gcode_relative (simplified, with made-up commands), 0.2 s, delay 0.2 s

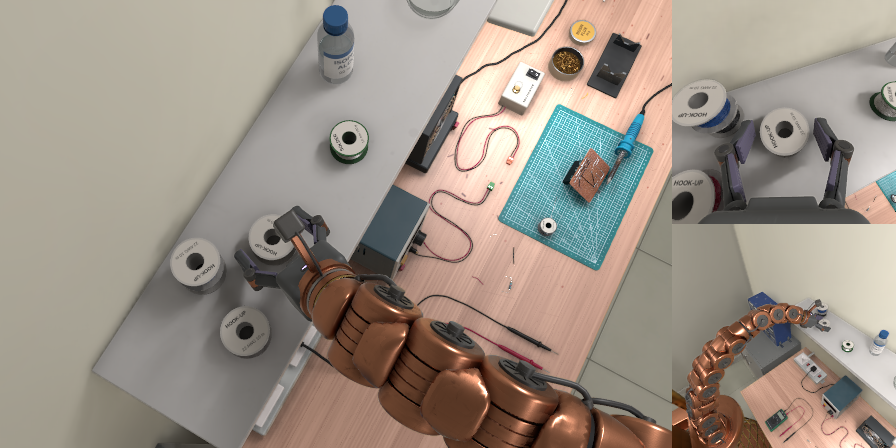R 770 42 553, 79 -18 -59, -22 -97 0, 74. Camera 561 188 1366, 19 -24 -95, -80 -60 0

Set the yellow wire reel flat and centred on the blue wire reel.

G91 G1 X0.0 Y0.0 Z0.0 A0.0 B0.0 C0.0 S53.1
